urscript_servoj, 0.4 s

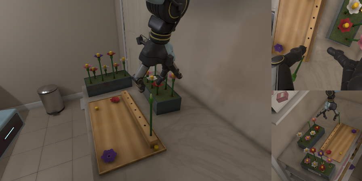R joints 16 30 38 100 -3 55 -4, 676 212 213, -8 25 -97, 92 40 3, 60, tips 0 -42 176, 30 124 157, 0 40 178, -30 123 158. Torso joints 439. Camera 543 -266 479, 13 85 -51, 98 -18 -5
servoj([0.2758, 0.5220, 0.6644, 1.7468, -0.0601, 0.9663, -0.0628])
rq_move(155)
set_thumb([0.000, -0.042, 0.176])
set_index([0.030, 0.124, 0.157])
set_middle([0.000, 0.040, 0.178])
set_ring([-0.030, 0.123, 0.158])
set_torso([0.439])

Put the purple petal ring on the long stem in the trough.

servoj([0.3794, 0.4665, 0.7202, 1.9568, -0.0984, 0.9022, -0.3227])
rq_move(153)
set_thumb([0.000, -0.043, 0.176])
set_index([0.030, 0.125, 0.157])
set_middle([0.000, 0.041, 0.178])
set_ring([-0.030, 0.124, 0.157])
